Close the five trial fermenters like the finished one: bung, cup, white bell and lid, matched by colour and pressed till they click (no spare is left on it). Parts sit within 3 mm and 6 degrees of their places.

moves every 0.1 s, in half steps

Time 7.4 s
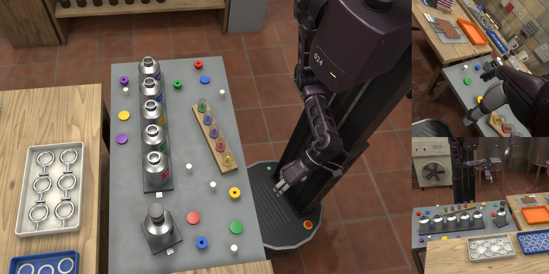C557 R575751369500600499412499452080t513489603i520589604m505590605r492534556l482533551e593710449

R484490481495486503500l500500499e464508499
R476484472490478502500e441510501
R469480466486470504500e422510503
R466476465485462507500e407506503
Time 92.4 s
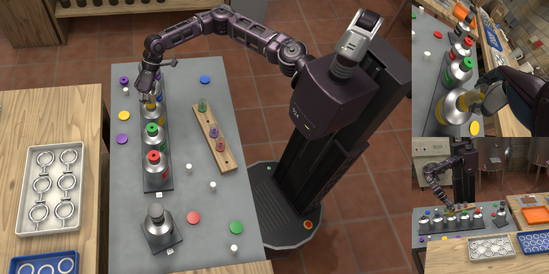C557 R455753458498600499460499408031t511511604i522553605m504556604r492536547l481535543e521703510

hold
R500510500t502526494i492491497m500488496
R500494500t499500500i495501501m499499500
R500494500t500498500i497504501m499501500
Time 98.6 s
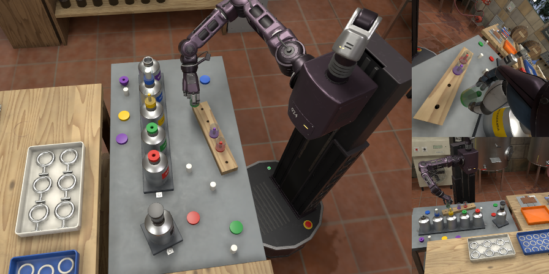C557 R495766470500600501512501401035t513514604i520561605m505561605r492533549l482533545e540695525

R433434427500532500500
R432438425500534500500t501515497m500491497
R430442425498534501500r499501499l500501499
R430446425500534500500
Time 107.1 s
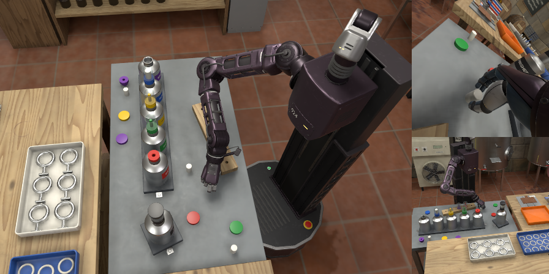C557 R517798391500600500477500403027t513516605i520557605m505556606r492534555l482533550e513735477

Rt500506500i500495500m500494500
Rt499506500i500495500m500494500
Rt499506500i500495500m500494500
R502500499502500499500t500501499i500495500m500499499
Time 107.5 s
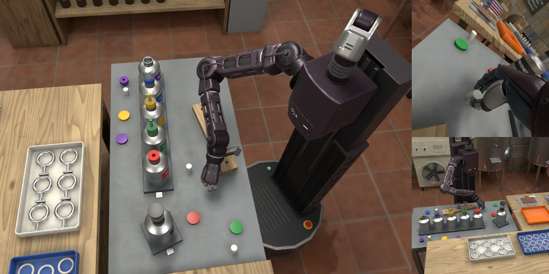C557 R516798391500600500477500403018t513520605i520551606m505551606r492534555l482533550e513735477

Rt500505499i500499500m500497499
Rt501511498i500498499m500495498r500500499l500500499
Rt501515496i499497498m500494497r500500497l500500498
R499486498t501512497m500494497
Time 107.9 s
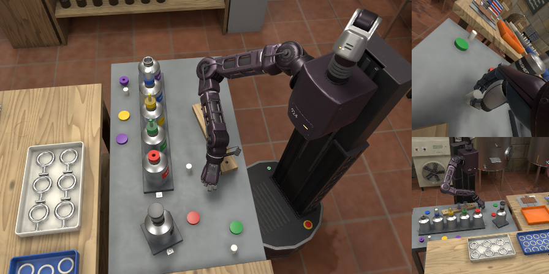C557 R517798391500600501477501403017t513521605i520550605m505551606r492534554l482533549e512735477

R499460498l500500498
R493430503t500509498r500500498l500500498e482458513
R484406512r500500498e477440522
R472394520t500510498r500500498l501501498e479430530
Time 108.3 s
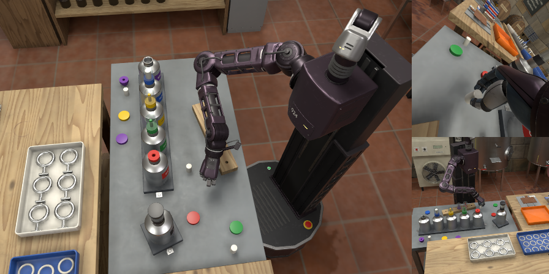C557 R514785392500600500477500403016t513522605i520551605m505551606r492534551l482533546e509727479

R463394526e484426536
R453400533t500512497i500495499m500493497r500500498l500501498
R446404536t501513497m499492497r500500498
R442408540t501514496i499495498r500501498l500500498
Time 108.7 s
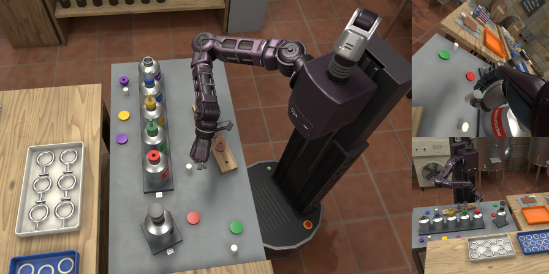C557 R505764398500600500477500403016t513521605i520550605m505551606r492534549l482534544e507713487

R437414545t500512497i499496498m499493497l500501499
R431418547t500510498i499497499m500494497
R428424549r499501499
R423430553
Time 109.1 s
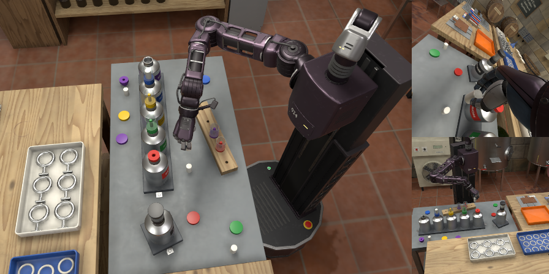C557 R491747408500600500477500403016t513522605i520551605m505551606r492535548l482535543e510703495

R420436555
R417444558
R415452559t500512497i499495498m500493497r500501500
R417464558t500513496m500492497
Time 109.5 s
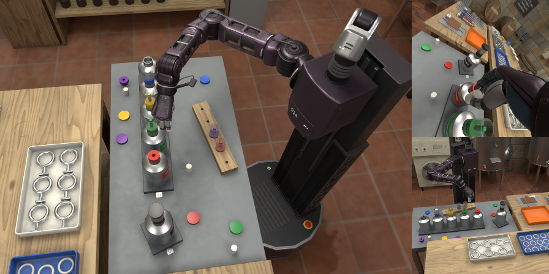C557 R473736420500600500477500403016t513521605i520550605m505551606r491535547l482535543e511699499

R423478553t500514496
R438492542e494494492
R458504528r500500499e494496492
R476508515
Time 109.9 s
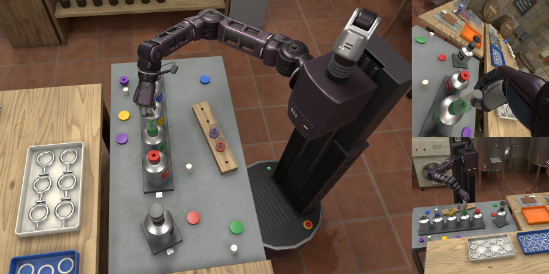C557 R460733429500600500477500403016t513522605i520550605m505551606r491536547l482535543e510698497

Rt500511498i499496499
Rt500509498m500493497
hold
Ri500497499
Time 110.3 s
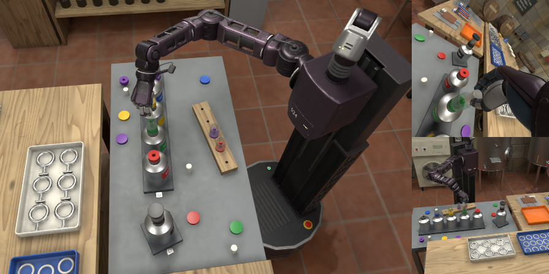C557 R458734430500600500477500403016t513521605i520550605m506551606r491536547l482535543e510698497

hold
hold
hold
R504510498
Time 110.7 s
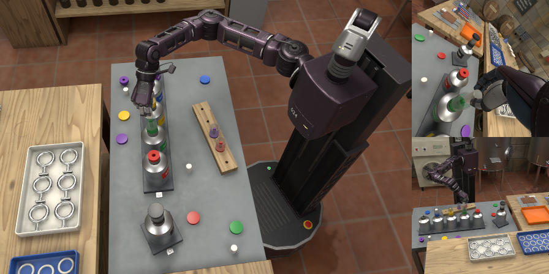C557 R458734430500600500477500403016t513521605i520550605m506551606r491536547l482535543e510698497

R503522497
R503532497
R503538497
R502534499
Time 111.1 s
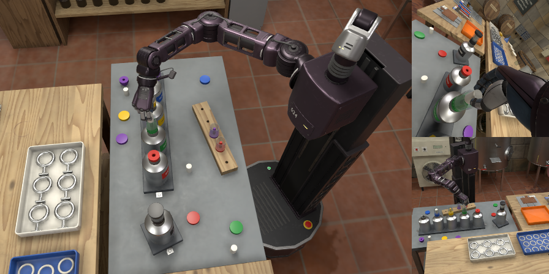C557 R458741430500600501477501403016t513521605i520550605m506551606r491536547l482535543e510700497

R502528499
R502514499498500501500
hold
hold
hold
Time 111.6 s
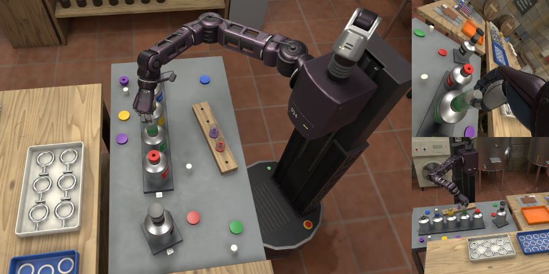C557 R458744430500600500477500403016t513521605i520550605m506550606r491536547l482535543e511702497

Rt500505499i500499500m500497499
R504498498t499500500i500499500m500499500
Rt500498500i500502500m500502500
Rt500496500i500504500m500504500
